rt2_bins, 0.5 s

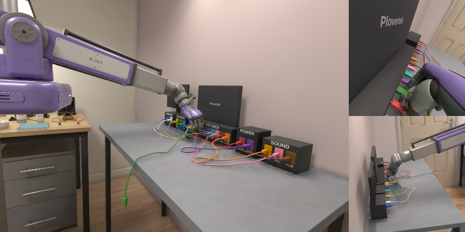R 730 97 54, 31 4 -95, 17 -99 2, 0, tips 15 41 122, 16 65 123, 7 33 71, -8 29 65, -17 30 58. Base. Camera 284 -716 248, 35 93 -14, 94 -34 5

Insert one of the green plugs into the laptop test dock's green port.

0 127 128 134 128 128 128 223 128 111 130 127 135 129 127 129 134 128 129 136 126 130 135 128 128 128
